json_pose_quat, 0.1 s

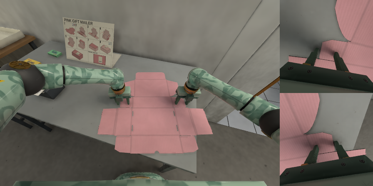R 513 -248 794, -1 5 -100, 0 -100 -5, 52. L 512 99 794, 1 -5 -100, 1 -100 5, 51. Base. Head 0 52. Camera 144 0 1357, 62 0 -79, 0 -100 0
{"right": {"position": [0.513, -0.248, 0.794], "rotation": [0.027, -1.000, 0.001, 0.003], "gripper": 0.052}, "left": {"position": [0.512, 0.099, 0.794], "rotation": [0.027, 1.000, 0.006, 0.003], "gripper": 0.051}, "base": [0.000, 0.000, 0.000], "head": [0.001, 0.907]}

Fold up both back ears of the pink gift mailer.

{"right": {"position": [0.513, -0.240, 0.792], "rotation": [0.037, -0.999, -0.001, 0.005], "gripper": 0.050}, "left": {"position": [0.512, 0.093, 0.791], "rotation": [0.032, 0.999, 0.006, 0.002], "gripper": 0.050}}
